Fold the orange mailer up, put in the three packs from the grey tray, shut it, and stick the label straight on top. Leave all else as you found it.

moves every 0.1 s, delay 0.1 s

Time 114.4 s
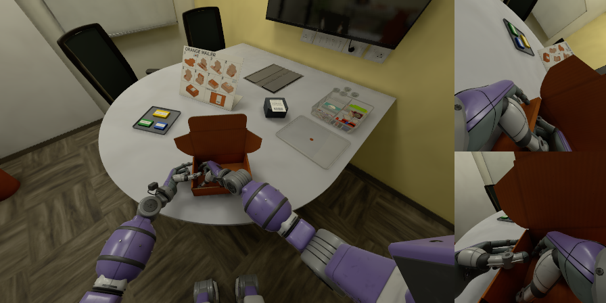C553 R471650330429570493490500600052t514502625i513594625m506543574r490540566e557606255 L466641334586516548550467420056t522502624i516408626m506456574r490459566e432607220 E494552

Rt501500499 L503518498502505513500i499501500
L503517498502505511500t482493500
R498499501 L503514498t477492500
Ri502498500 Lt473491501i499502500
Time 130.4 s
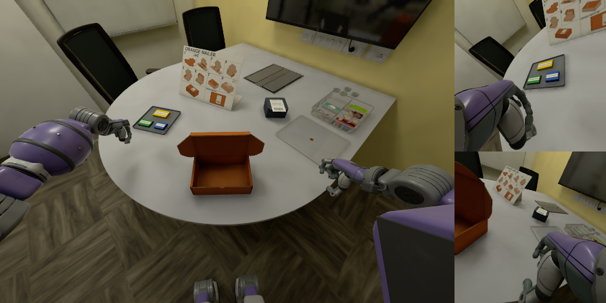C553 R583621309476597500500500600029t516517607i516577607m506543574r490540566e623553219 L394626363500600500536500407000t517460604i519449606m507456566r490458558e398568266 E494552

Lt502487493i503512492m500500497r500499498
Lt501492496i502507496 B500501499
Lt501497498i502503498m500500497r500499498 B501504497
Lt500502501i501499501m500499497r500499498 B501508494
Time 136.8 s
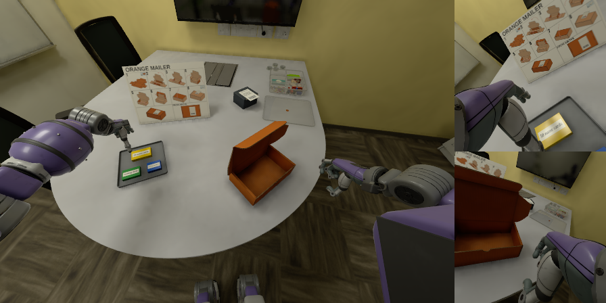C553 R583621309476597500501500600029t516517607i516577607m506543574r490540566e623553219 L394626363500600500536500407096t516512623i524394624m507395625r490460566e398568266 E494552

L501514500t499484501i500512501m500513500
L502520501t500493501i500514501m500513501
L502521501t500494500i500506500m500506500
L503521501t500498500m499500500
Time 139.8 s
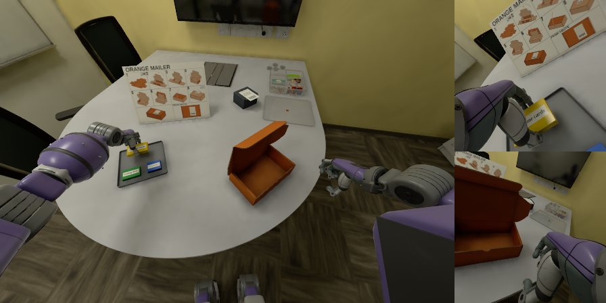C553 R583621309476597500500500600029t516517607i516577607m506543574r490540566e623553219 L396640364500600500535500406051t515487624i524421625m506421625r490460559e404573268 E494552

hold
L500500500r500499499
L500499500
L504488498
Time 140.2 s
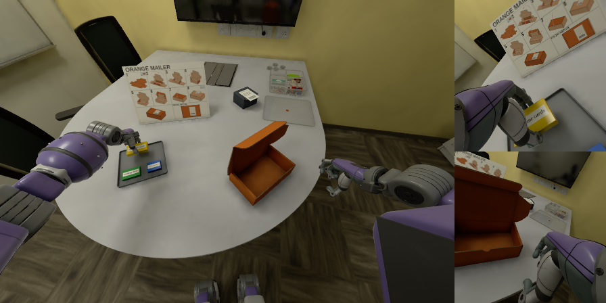C553 R583621309476597500500500600029t516517607i516577607m506543574r490540566e623553219 L396640364500600500535500406051t515487624i524421625m506421625r490458556e404573268 E494552

L509472495500501500500e484490491
L521471486500502500500
L535483477500503500500
L546495471499504500500
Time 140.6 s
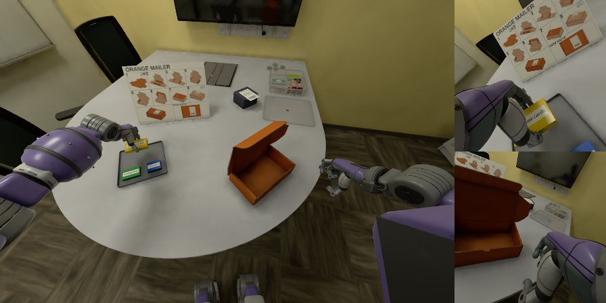C553 R583621309476597500500500600029t516517607i516577607m506543574r490540566e623553219 L404630358500600500533500405051t515487624i524421625m506421625r490458556e397571262 E494552

L548497470500505500500
L549497469500505500500
L547498470499505499500
L548498471499505499500e500505492
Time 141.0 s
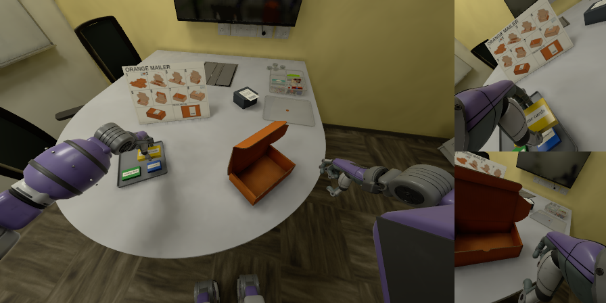C553 R583621309476597500500500600029t516517607i516577607m506543574r490540566e623553219 L424629346500600500526501403051t515487624i524421625m506421625r490458556e395574255 E494552

L548498471499505500500e502506494
L547498470500505500500e505509496
L549498469499505500500e507512497
L549498469499505500500e510513500
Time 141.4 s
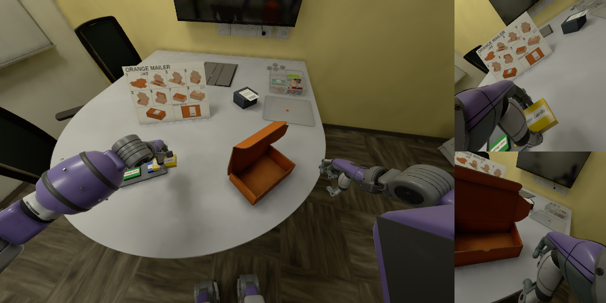C553 R583621309476597500501500600029t516517607i516577607m506543574r490540566e623553219 L441628335499600501520501402051t515487624i524421625m506421625r490458556e396576253 E494552

L549497470500505499500e513514502
L548498470500505499500t500487498r500499499e516515502
L548497470500505500500e519516504
L548496471499505500500e523517506
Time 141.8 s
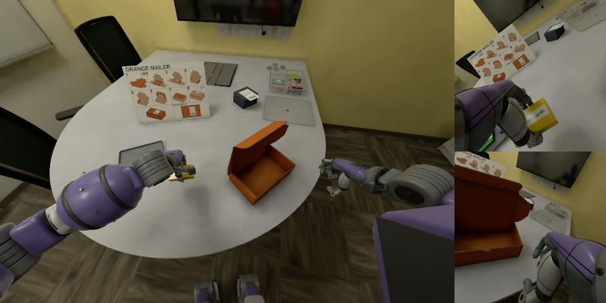C553 R583621309476597500500500600029t516517607i516577607m506543574r490540566e623553219 L460627323500600501514501401051t515487624i524421625m506421625r490457556e401582253 E494552

L549498469499505500500e526519507
L548498470500504500500e529519507
L548498470500504500500
L548497470499505500500
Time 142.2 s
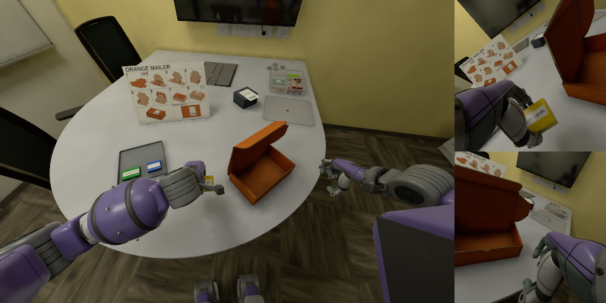C553 R583621309476597500500500600029t516517607i516577607m506543574r490540566e623553219 L483626308500600501507501400051t515487624i524421625m506421625r490457555e414592256 E494552

L548497470499505500500
L547497475500505500500e538514508
L547498483500505500500e538510510
L545499496500506500500e538505513
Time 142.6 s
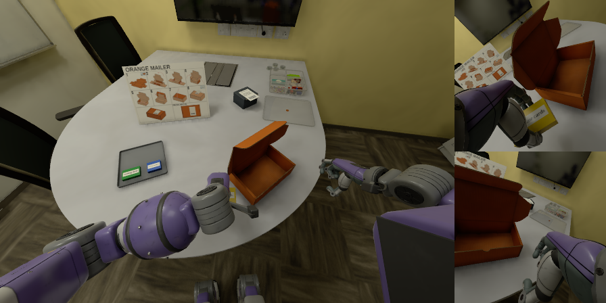C553 R583621309476597500500500600029t516517607i516577607m506543574r490540566e623553219 L502625298500600500500500400051t515487624i524421625m506421625r490457555e430598259 E494552

L544499508500507500500e537501515
L541500521499507500500e534497519
L540500532500507499500e533492521
L540501538500507499500e532489522
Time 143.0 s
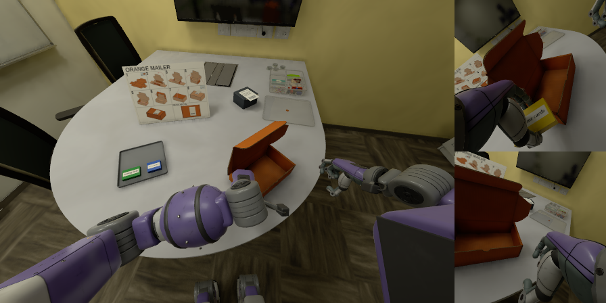C553 R583621309476597500500500600029t516517607i516577607m506543574r490540566e623553219 L517625303499600499491499400051t515487624i524421625m506421625r490457555e442597264 E494552

L539501540500508499500e531486522
L536506540500507499500e529483522
L531511540501506499500e523476527
L524522539e517472528
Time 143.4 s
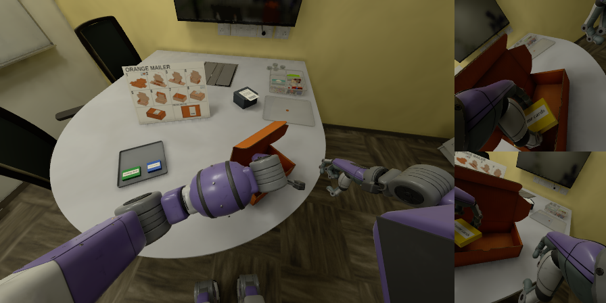C553 R583621309476597500501500600029t516517607i516577607m506543574r490540566e623553219 L533627319500600499481499402051t515487624i524421625m506421625r490457555e455592273 E494552

L516532538e516472525
L508535528500500499500e513481515
L502533515e508493505
L498530504e505503497
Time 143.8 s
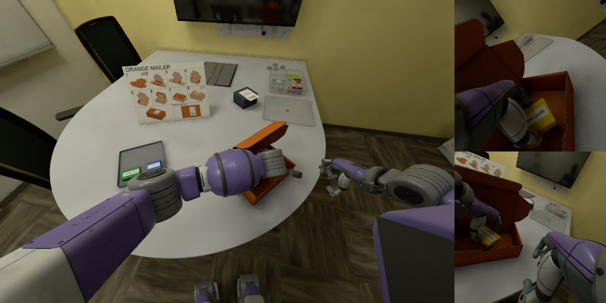C553 R583621309476597500501500600029t516517607i516577607m506543574r490540566e623553219 L540639332499600500479500402051t515487624i524421625m506421625r490457555e463581283 E494552

L498529501e505507493
L499524500
L499518500
L499508500
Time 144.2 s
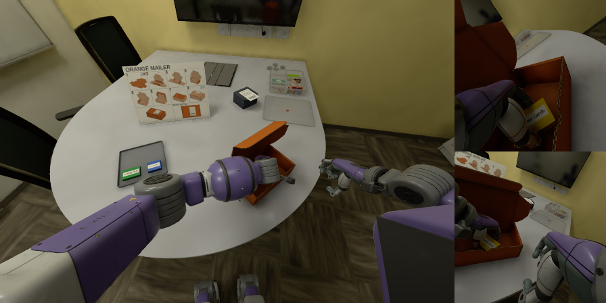C553 R583621309476597500501500600029t516517607i516577607m506543574r490540566e623553219 L539651333500600500479500402051t515487624i524421625m506421625r490457555e466584280 E494552

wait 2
Lt501492500i500504500m500504500
Lt500498500i500501500m500501500
Lt500501500i500499500m500499500
Lt500501500i500499500m500499500
Lt500502500i500498500m500498500
Lt500502500i500497500m500497500
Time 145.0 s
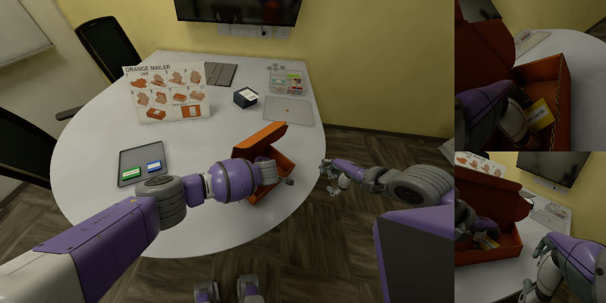C553 R583621309476597500501500600029t516517607i516577607m506543574r490540566e623553219 L539651333500600500479500402054t515489624i524420625m507419626r490457555e466584280 E494552

Lt500505500i500494500m500494500r500501503
Lt500504500r500502506
Lr500503507
Lr500501506
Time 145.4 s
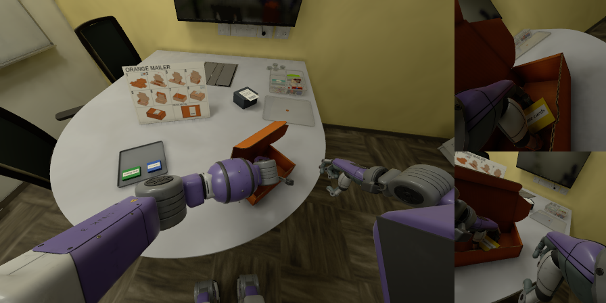C553 R583621309476597500500500600029t516517607i516577607m506543574r490540566e623553219 L539651333500600500479500402064t515493624i524414626m507414626r490459560e466584280 E494552

L500497501r500500504
L500488501r500500503
L500475500
L501459497
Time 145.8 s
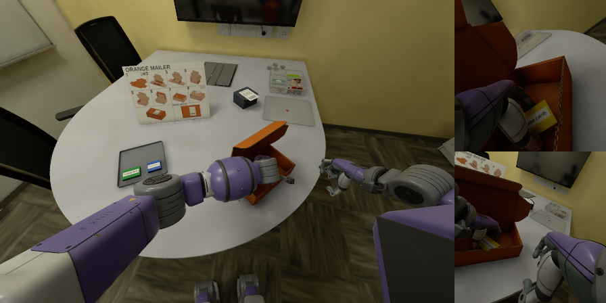C553 R583621309476597500500500600029t516517607i516577607m506543574r490540566e623553219 L539648333500600500479500402065t515493624i524414625m507413626r490460565e465584281 E494552

L500451492e488487513
L496455481e484490511
L489467470e479498504
L479480460500498501500e474507496
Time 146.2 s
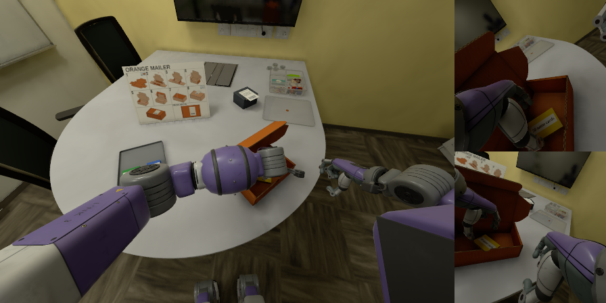C553 R583621309476597500500500600029t516517607i516577607m506543574r490540566e623553219 L537629326500600500479500402065t515493624i524414625m507413626r490460566e457580285 E494552

L471489456500496501500e471510492
L464497455499494500500e467513488
L460500458499492500500e466513485
L458501461499491500500e467512483
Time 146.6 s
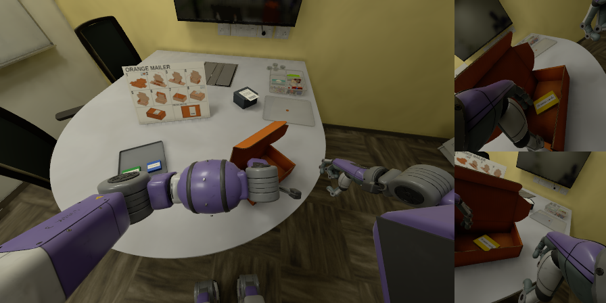C553 R583621309476597500500500600029t516517607i516577607m506543574r490540566e623553219 L523626308501600500487501401065t515493624i524414625m507413626r490460566e444584280 E494552

L456502464499492501500e466510482
L455503473499493501500e464506482
L454503484500493501500t500501500i500498500m500498500e461500483
L451504496500493501500e457494484
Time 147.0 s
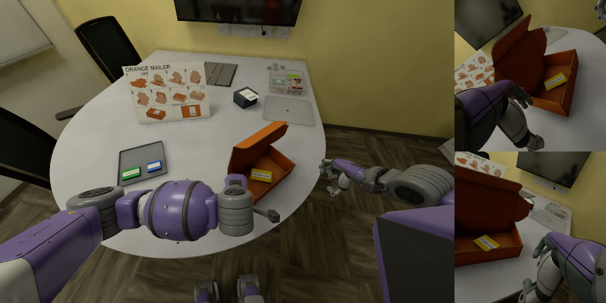C553 R583621309476597500500500600029t516517607i516577607m506543574r490540566e623553219 L507626298500600500496500400065t515493624i524413625m507413626r490460566e433587275 E494552

L449505506499494500500e454489484
L448506514499494500500e453484483
L446506519500495500500e454480482
L446505520500495500500e457477481
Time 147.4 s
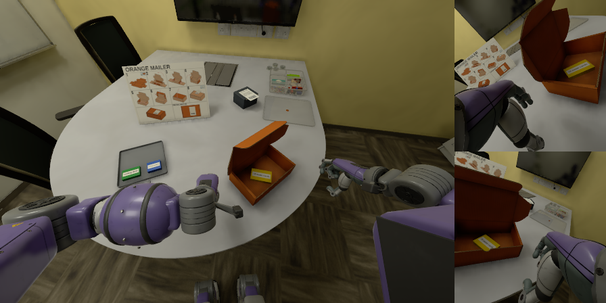C553 R583621309476597500500500600029t516517607i516577607m506543574r490540566e623553219 L486628301500600500505500400068t515494624i524412625m507412626r490460566e414583268 E494552

L447506520500495500500e462477480
L445505522500494500500e465475479
L446506521500495500500e470477479
L445505521500495501500e473477480
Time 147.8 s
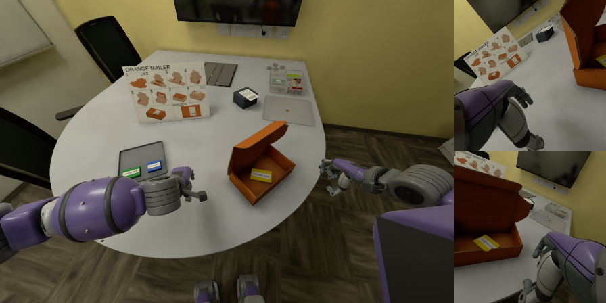C553 R583621309476597500501500600029t516517607i516577607m506543574r490540566e623553219 L464631310500600500512500401068t515494624i524412625m507412626r490460566e398573260 E494552

L447505520500495501500e478479482
L446505521500494500500e481480483
L445506521500494500500e484481484
L447505520501495500500e487484487
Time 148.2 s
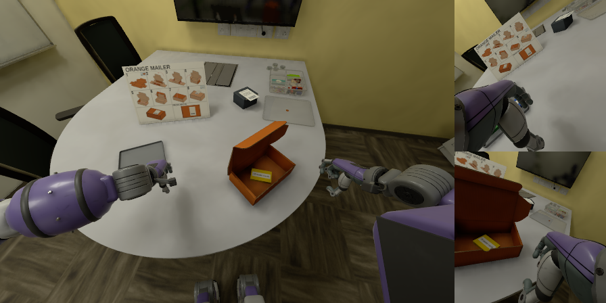C553 R583621309476597500500500600029t516517607i516577607m506543574r490540566e623553219 L442633318500600499520499402068t515494624i524412625m507411626r490460566e388564252 E494552

L446505521501495500500
L446506520500495500500
L446504521500495500500
L445505521500495500500
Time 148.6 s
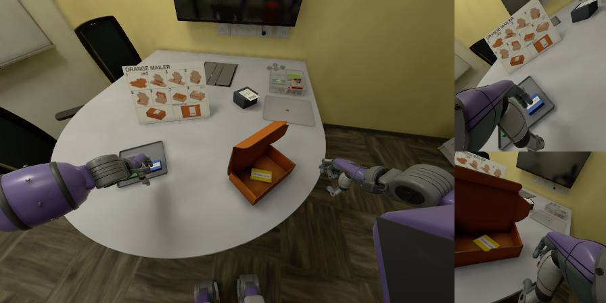C553 R583620309476597500500500600029t516517607i516577607m506543574r490540566e623553219 L420635327500600500527500404068t515494624i524412625m507411626r490460566e383558248 E494552

L446505520500495500500
L447506520501495501500e500495505
L452505518501495501500
L472502511
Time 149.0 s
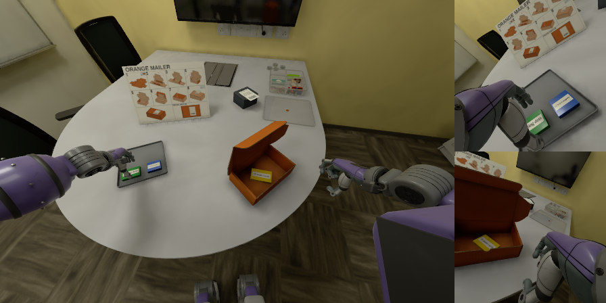C553 R583621309476597500501500600029t516517607i516577607m506543574r490540566e623553219 L395637336500600500534500406068t515494624i524412625m507411626r490460566e383556249 E494552

L491501503500499500500
hold
hold
hold
L500515500m500501500
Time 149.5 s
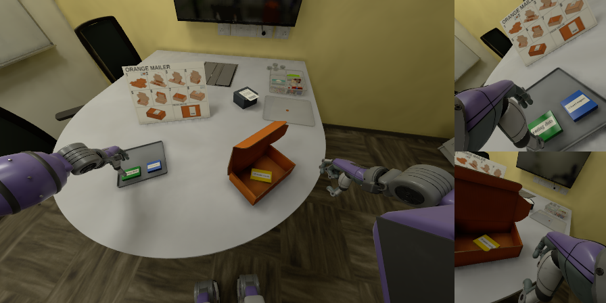C553 R583621309476597500501500600029t516517607i516577607m506543574r490540566e623553219 L393638337500600500535500406068t515494624i524412625m507411626r490460566e383556249 E494552

L500528500
L501530499
L500519500
L500514500
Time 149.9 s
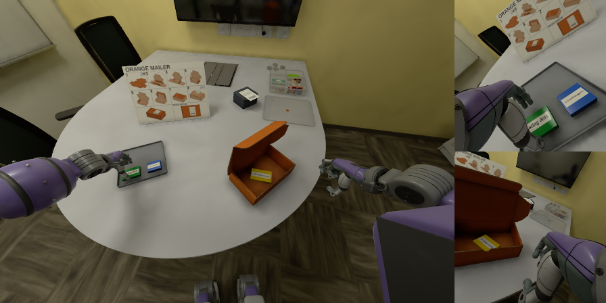C553 R583621309476597500500500600029t516517607i516577607m506543574r490540566e623553218 L393647337500600500535500406068t515494624i524412625m507412626r490460566e386561251 E494552

L500512500
L500508500
L500503500
hold
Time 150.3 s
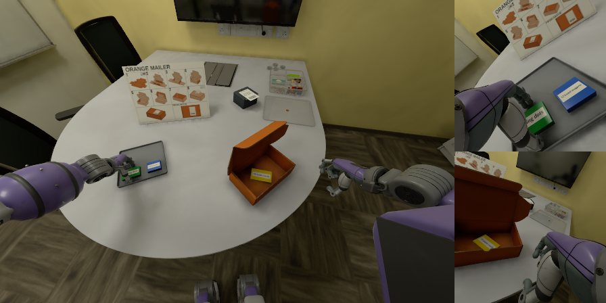C553 R583621309476597500500500600029t516517607i516577607m506543574r490540566e623553218 L393651337500600500535500406068t515494624i524412625m507412626r490460566e387563252 E494552

Lt500497500i500502500m500503500
Lt500491500i500508500m500508500
Lt500488500i500512500m500512500
Lt500488500i500512500m500512500
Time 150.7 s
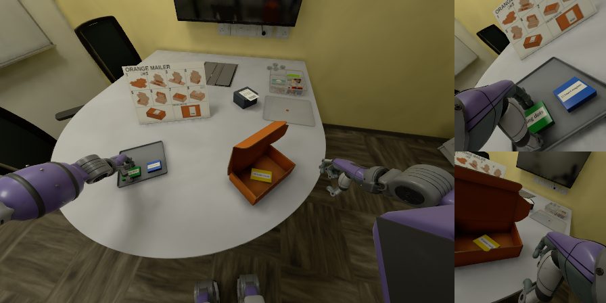C553 R583621309476597500501500600029t516517607i516577607m506543574r490540566e623553219 L393651337500600500535500406052t515487624i524419626m507420626r490460566e387563252 E494552

L500500500t500491500i500506500m500506500
Lt501500500i500501500m500501499
Lt501496499i499502499m500503498r500500499
Lt501491498i499504499m500505498r500500497
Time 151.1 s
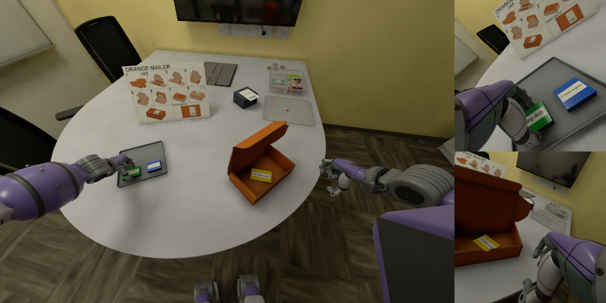C553 R583621309476597500501500600029t516517607i516577607m506543574r490540566e623553219 L393651337500600500535500406047t515485625i524423625m507423625r490460566e387563252 E494552

L500498500t500488498i499505499
L500489500t500488498i500506499m499506499r500500497
L500479500r500500497
L500473500
